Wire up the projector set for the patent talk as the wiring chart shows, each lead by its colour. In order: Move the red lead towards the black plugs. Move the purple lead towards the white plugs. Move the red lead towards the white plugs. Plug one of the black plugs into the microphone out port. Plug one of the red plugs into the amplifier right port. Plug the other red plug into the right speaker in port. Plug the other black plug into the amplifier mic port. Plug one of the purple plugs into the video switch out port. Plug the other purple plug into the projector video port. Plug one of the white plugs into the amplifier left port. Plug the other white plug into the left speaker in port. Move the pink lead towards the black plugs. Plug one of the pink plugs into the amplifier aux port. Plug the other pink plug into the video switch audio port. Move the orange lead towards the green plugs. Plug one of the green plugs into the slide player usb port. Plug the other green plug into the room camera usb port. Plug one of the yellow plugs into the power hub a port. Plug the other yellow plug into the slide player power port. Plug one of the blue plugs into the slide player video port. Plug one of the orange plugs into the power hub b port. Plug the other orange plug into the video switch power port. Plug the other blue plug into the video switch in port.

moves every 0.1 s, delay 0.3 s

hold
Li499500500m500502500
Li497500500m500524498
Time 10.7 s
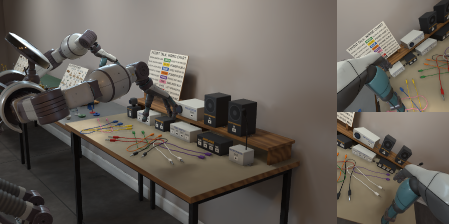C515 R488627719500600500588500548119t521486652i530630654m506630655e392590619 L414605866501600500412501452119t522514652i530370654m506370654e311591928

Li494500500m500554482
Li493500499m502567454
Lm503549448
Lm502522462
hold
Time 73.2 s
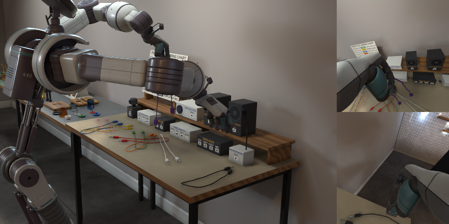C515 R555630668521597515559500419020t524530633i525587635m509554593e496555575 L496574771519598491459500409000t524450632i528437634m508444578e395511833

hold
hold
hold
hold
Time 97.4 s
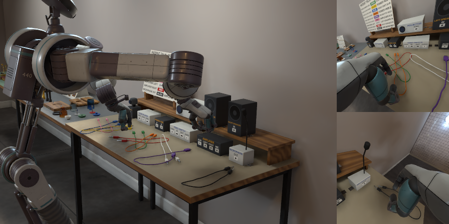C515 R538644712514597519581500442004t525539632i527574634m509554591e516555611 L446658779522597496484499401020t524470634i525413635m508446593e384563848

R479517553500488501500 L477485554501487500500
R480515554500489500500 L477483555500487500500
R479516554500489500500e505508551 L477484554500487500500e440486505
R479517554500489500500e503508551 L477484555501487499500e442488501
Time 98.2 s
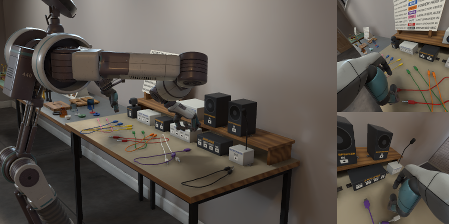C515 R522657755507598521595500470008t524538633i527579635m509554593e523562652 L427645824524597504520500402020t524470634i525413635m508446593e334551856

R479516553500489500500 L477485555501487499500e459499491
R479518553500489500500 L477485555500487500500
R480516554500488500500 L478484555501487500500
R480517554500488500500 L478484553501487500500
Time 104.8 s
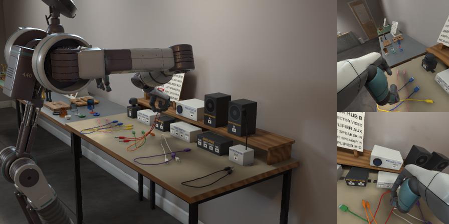C515 R487644814495598521597499526000t524550634i528565636m509556578e513555698 L406630875521597515558500419020t524470634i525413635m508446593e300550849

R485457495500496501500t505527480i506473478
R487456495500497500500
R488456496500497500500
R490456498499497500500
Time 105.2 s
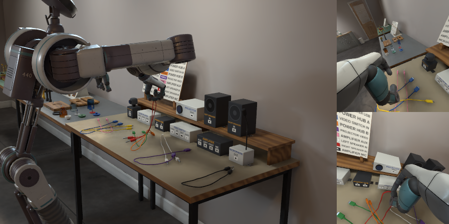C515 R481627812494598520595500530000t524550634i528565637m509556578e513545696 L406630875521597515558500419020t524470634i525413635m508446593e300550849

R492456498499496501500
R494455499500496501500e498473491
R496455498500497500500
R496454498500497500500
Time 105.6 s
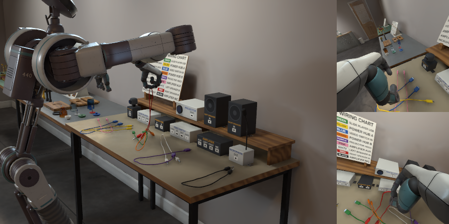C515 R476609810493598519594500534000t524550634i528565637m509556578e513535693 L406630875521597515558500419020t524470634i525413635m508446593e300550849

R496454498500497500500
R496454499500497501500
R496455499499497500500
R497458499499497500500
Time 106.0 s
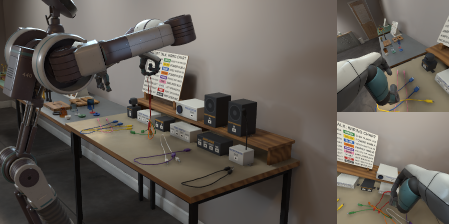C515 R475591810492598520592499539000t524550634i528565637m509556578e512525689 L406630875521597515558500419020t524470634i525413635m508446593e300550849

R497463500500497500500
R498473500
R498482500500499500500
R499490499500499500500e498492497
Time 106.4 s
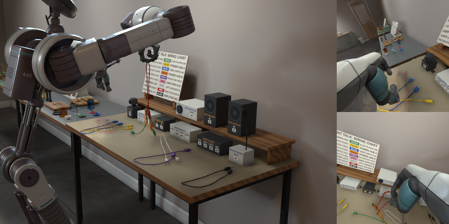C515 R473575809492598519591500542000t524550634i528565637m509556578e510517687 L406630875521597515558500419020t524470634i525413635m508446593e300550849

hold
hold
hold
hold
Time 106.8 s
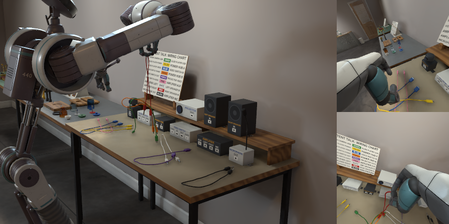C515 R473569809491598519590500544000t524550634i528565637m509556578e509514686 L406630875521597515558500419020t524470634i525413635m508446593e300551849

hold
hold
hold
hold
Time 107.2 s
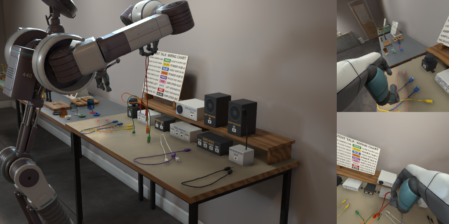C515 R473569809491598519590500544000t524550634i528565637m509556578e509514686 L406630875521597515558500419020t524470634i525413635m508446593e300551849

hold
hold
hold
hold
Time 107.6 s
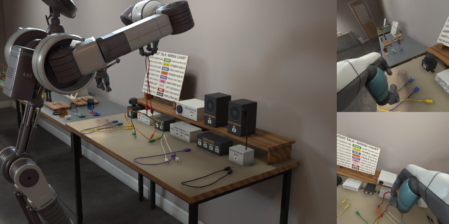C515 R473569809491598519590500544000t524550634i528565637m509556578e509514686 L406630875521597515558500419020t524470634i525413635m508446593e300551849

hold
hold
hold
hold
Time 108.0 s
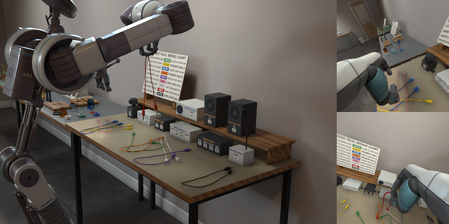C515 R473569809491598519590500544000t524550634i528565637m509556578e509514686 L406630875521597515558500419020t524470634i525413635m508446593e300551849

hold
hold
hold
hold
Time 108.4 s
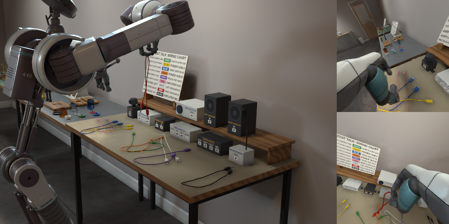C515 R473569809491598519590500544000t524550634i528565637m509556578e509514686 L406630875521597515558500419020t524470634i525413635m508446593e300551849

hold
hold
hold
hold
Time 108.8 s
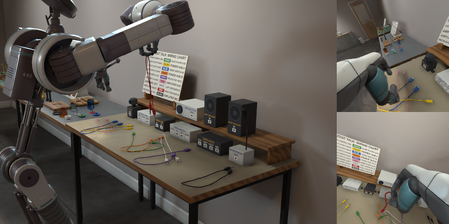C515 R473569809491598519590500544000t524550634i528565637m509556578e509514686 L406630875521597515558500419020t524470634i525413635m508446593e300551849

hold
hold
hold
hold
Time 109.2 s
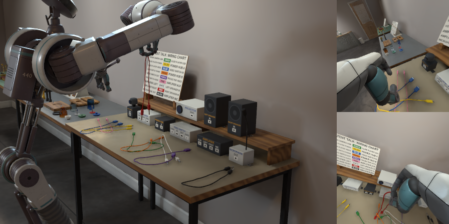C515 R473569809491598519590500544000t524550634i528565637m509556578e509514686 L406630875521597515558500419020t524470634i525413635m508446593e300551849

hold
hold
hold
hold
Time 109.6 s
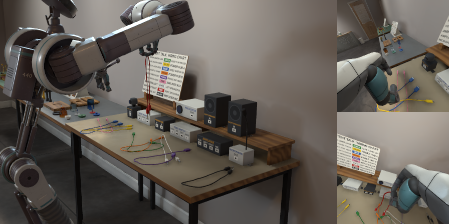C515 R473569809491598519590500544000t524550634i528565637m509556578e509514686 L406630875521597515558500419020t524470634i525413635m508446593e300551849

hold
hold
hold
hold
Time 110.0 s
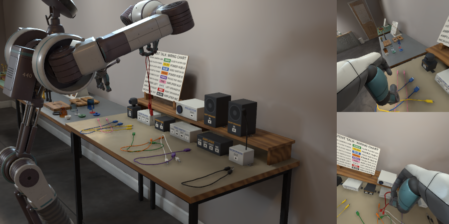C515 R473569809491598519590500544000t524550634i528565637m509556578e509514686 L406630875521597515558500419020t524470634i525413635m508446593e300551849

hold
hold
hold
hold
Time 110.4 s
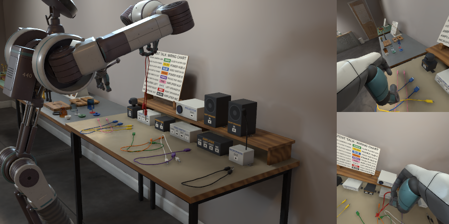C515 R473569809491598519590500544000t524550634i528565637m509556578e509514686 L406630875521597515558500419020t524470634i525413635m508446593e300551849

hold
hold
hold
hold
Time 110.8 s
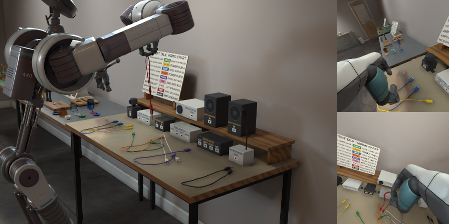C515 R473569809491598519590500544000t524550634i528565637m509556578e509514686 L406630875521597515558500419020t524470634i525413635m508446593e300551849

hold
hold
hold
hold
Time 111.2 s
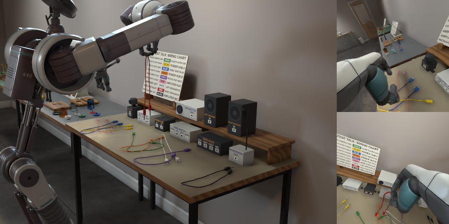C515 R473569809491598519590500544000t524550634i528565637m509556578e509514686 L406630875521597515558500419020t524470634i525413635m508446593e300551849

hold
hold
hold
hold
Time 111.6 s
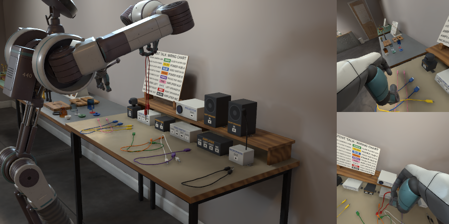C515 R473569809491598519590500544000t524550634i528565637m509556578e509514686 L406630875521597515558500419020t524470634i525413635m508446593e300551849

hold
hold
hold
hold
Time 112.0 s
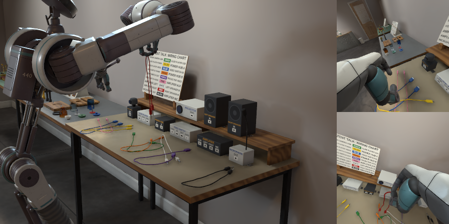C515 R473569809491598519590500544000t524550634i528565637m509556578e509514686 L406630875521597515558500419020t524470634i525413635m508446593e300551849

hold
hold
hold
hold
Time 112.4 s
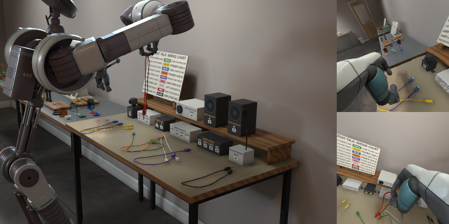C515 R473569809491598519590500544000t524550634i528565637m509556578e509514686 L406630875521597515558500419020t524470634i525413635m508446593e300551849

hold
hold
hold
hold
